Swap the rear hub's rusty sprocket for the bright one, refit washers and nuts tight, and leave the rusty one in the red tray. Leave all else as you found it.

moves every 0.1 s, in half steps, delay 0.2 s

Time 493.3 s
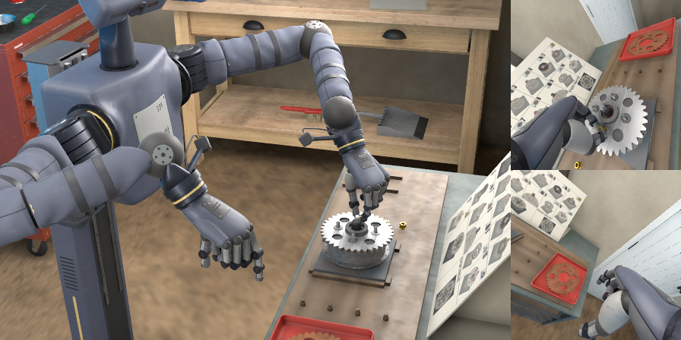C528 R484680502500600500591500458056t515499625i515595626m506544574r490540565l478539559e386649485 L549713594500600500447500585002t521466624i516441626m507456565r490459558l478459552e530650694

L498498501502480499500t500504500i499496500e502490490
L500502500502462499500t497504501i499495500m500501503r500500502l500500502
L500502500500444500500t496503501m500502504r500500504
L500500500500432500500t496502501m499500507l501502503
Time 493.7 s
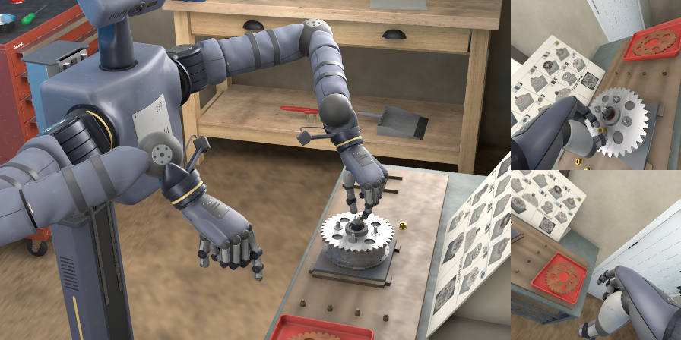C528 R484680502500600500591500458056t515499625i515595626m506544574r490540565l478539559e386649485 L549713594500600500435500576007t520469624i515438625m507456566r490459559l478459553e531649692

L500498500500434500500t497501500l501502503
L500500500500444500500r500500502l501501504e510494457
L500500500502460499500m500500502r500500502
L500500500502476499500t499500500m500500502r500500502l500500502
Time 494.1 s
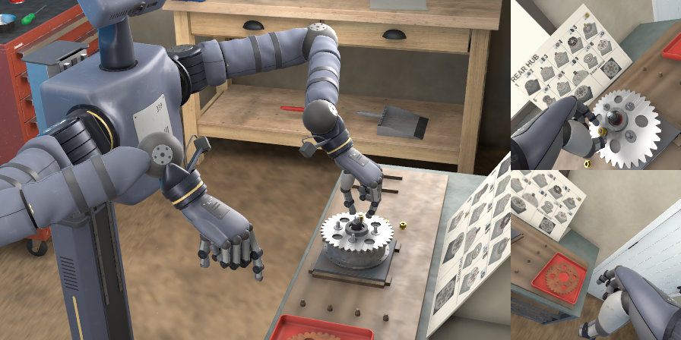C528 R484680502500600500591499458056t515499625i515595626m506544574r490540565l478539559e386648485 L549713594500600499407500536010t516471624i515435625m506457572r490459563l479461558e533649684

L500502500500488500500r500500502l500500501
L500500500l500500501
hold
Lr500500501
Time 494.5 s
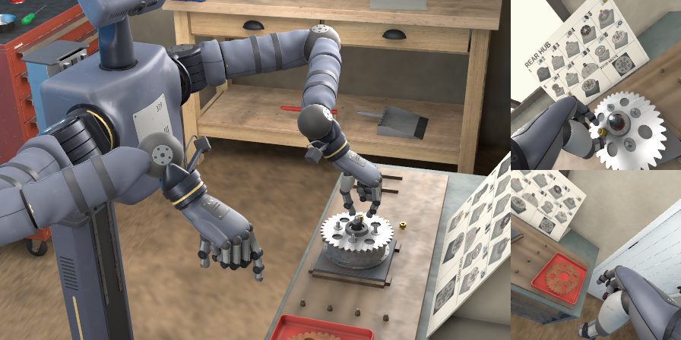C528 R484680502500600500591500458056t515499625i515595626m506544574r490540565l478539559e386648485 L549713594500600500404500528010t515471624i515435625m506457574r490459565l479461559e534649681

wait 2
L500500500500478500500
L500500500500454500500
L500500500500432500500e505498435
L500500500502420499500
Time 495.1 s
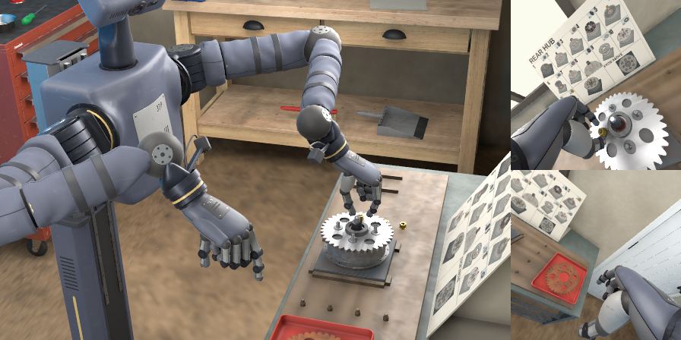C528 R484680502500600500591500458056t515499625i515595626m506544574r490540565l478539559e386648485 L549713594500600499401500512010t515471624i515435625m506457574r490459566l479461560e534650676

L499500498502428499500
L499500498501444502500
L499500503501468502500
hold
